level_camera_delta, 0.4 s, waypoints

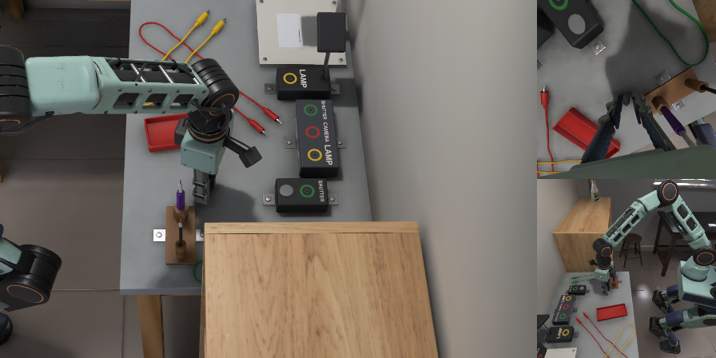R -3 1332 801, 0 100 0, -29 0 -96, 23. Camera 1356, 7 85 52, 100 -8 0

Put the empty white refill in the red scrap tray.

R500489500500500500503
